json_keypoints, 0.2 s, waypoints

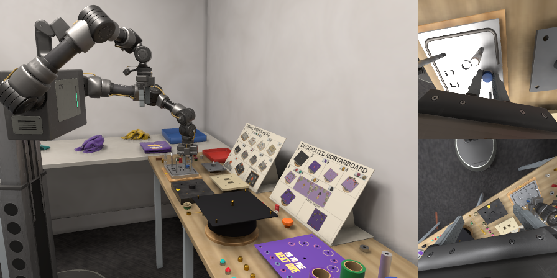R 454 54 437, 0 0 -100, 0 100 0, 110. L 618 340 46, 0 0 -100, 100 -3 0, 23. Base. Camera 772 -1367 611, -2 97 -23, 100 2 1
{"right": {"points": [454.0, 53.6, 556.7, 454.0, -11.5, 436.7, 454.0, 118.5, 436.6]}, "left": {"points": [618.3, 340.1, 166.3, 639.5, 339.8, 46.3, 596.8, 341.0, 46.3]}, "base": [0.0, 0.0, 0.000]}

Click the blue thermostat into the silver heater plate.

{"right": {"points": [453.9, 53.6, 556.6, 453.8, -11.4, 436.6, 453.8, 118.6, 436.6]}, "left": {"points": [618.7, 339.3, 168.0, 645.6, 338.9, 48.0, 591.9, 340.4, 48.0]}}
